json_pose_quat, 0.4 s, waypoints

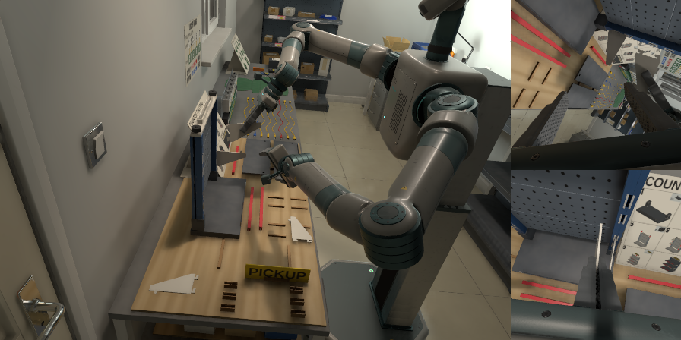R 625 -138 301, 55 13 -83, 9 -99 -9, 2. L 511 77 273, 26 -82 -50, 61 -26 75, 90. Base. Camera 550 1064 861, 1 -85 -53, -100 -6 7
{"right": {"position": [0.625, -0.138, 0.301], "rotation": [0.056, -0.955, -0.032, -0.289], "gripper": 0.002}, "left": {"position": [0.511, 0.077, 0.273], "rotation": [0.497, 0.791, 0.352, -0.054], "gripper": 0.090}, "base": [0.000, 0.000, 0.000]}

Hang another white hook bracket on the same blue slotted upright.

{"right": {"position": [0.653, -0.168, 0.307], "rotation": [0.004, -0.939, -0.010, -0.343], "gripper": 0.000}}
